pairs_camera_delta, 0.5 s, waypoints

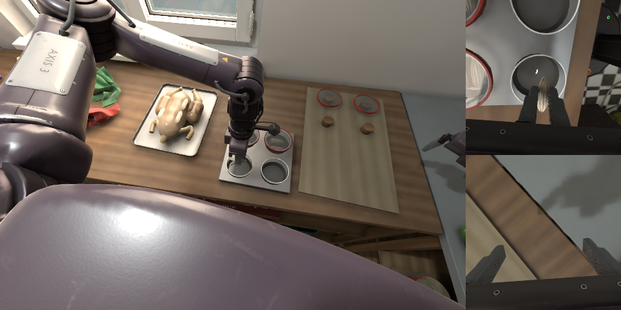R 640 17 592, 20 28 94, 68 65 -34, 110. L 19 11 640, -3 61 79, -20 78 -60, 14. Base. Camera 660, 0 -47 -88

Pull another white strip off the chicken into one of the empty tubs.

R: position x=+8 y=+2 z=+2 rotation rx=+0.0 ry=+0.4 rz=+0.3 grip=+1 | L: position x=+2 y=+7 z=+6 rotation rx=+0.1 ry=+0.2 rz=-0.2 grip=-5 | base forward=+0 left=+0 turn_left=+0.0
